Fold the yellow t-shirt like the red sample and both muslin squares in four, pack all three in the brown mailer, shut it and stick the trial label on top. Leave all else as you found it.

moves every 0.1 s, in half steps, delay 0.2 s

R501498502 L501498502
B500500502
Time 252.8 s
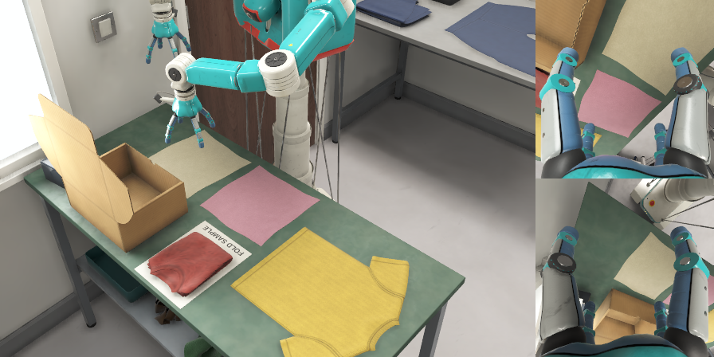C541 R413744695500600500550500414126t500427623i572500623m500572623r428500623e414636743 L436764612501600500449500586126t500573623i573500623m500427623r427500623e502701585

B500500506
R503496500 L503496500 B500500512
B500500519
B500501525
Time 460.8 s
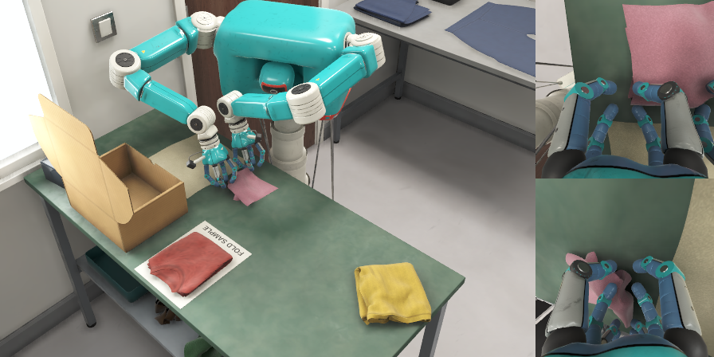C541 R458810608527593474508525597030t500478623i522500623m500522623r478500623e385735656 L480810627527593474492475404029t500522623i522500623m500479623r478500623e520735602

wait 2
R498488504503500500500t500492500i508500500m500509500r492500500 L496488505503500500500t500509500i508500500m500491500r492500500
R493478507505500504500t500489500i511500500m500512500r489500500e502478499 L494478509505500504500t500512500i511500500m500488500r489500500
R490472507506500505500e502470499 L495472511505500507500t500510500
R489468505506500508500 L495468511507500507500
R488466504509500509500r497500500 L495466511509500509500
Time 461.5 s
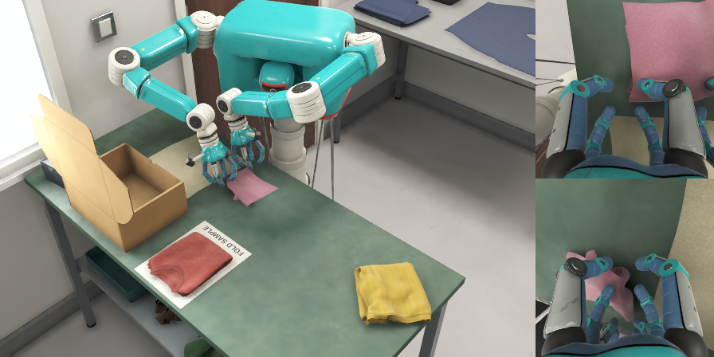C541 R457807608525594476508522597046t500470623i529500623m500529623r471500623e385733656 L479807628525594476492477403046t500530623i529500623m500471623r471500623e521734602

R491462501510498510500 L497462507509500509500
R495462496510498510500 L501460502510498510500
R495460493511496512500 L504460499511496512500
R495462489512496514500 L508462497512496514500
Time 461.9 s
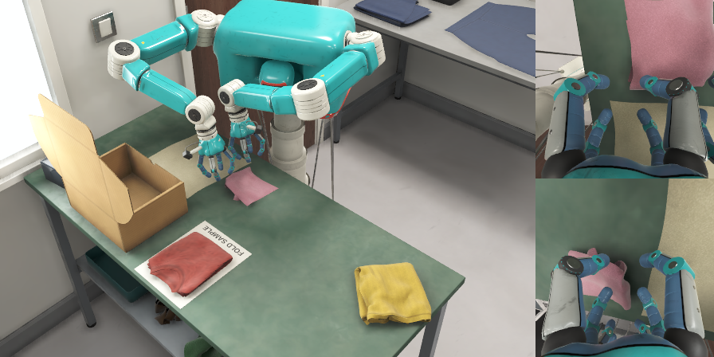C541 R454800609519597482506517598053t500467623i533500623m500533623r467500623e386726655 L478800630519596482493483402052t500533623i533500623m500467623r467500623e523731600

R498464490512496514500 L508464494512496514500
R499464488511496512500 L509466491511496512500
R501468487510496510500 L511470492510496510500
R500474486508496511500 L513472491510496510500
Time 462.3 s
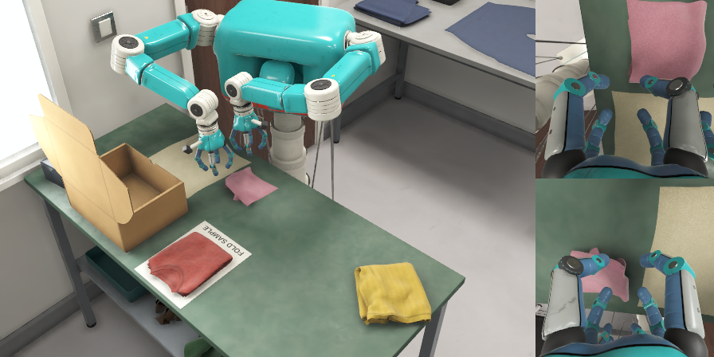C541 R453792607510599492502508600053t500467623i533500623m500533623r467500623e390720652 L479792629510599491498491400053t500533623i533500623m500467623r467500623e531728594

R501478484508496511500 L515476490509496509500
R502482486507498507500 L515482490507498507500
R503484490506498505500 L510486490506498505500
R502490496
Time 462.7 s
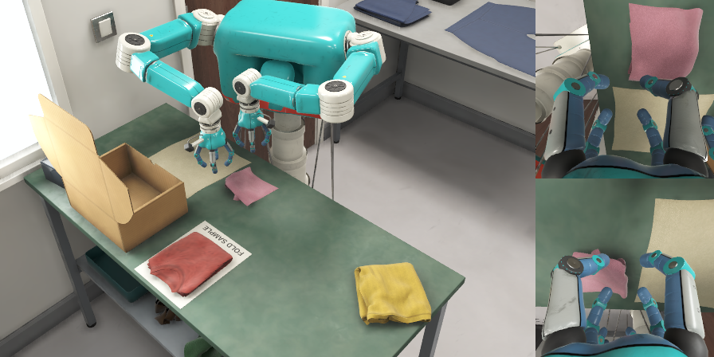C541 R453787603502600498498502600053t500467623i533500623m500533623r467500623e395716648 L482787627503600498501498400053t500533623i533500623m500467623r467500623e540726590

L503496500501500502500
hold
hold
B500500499
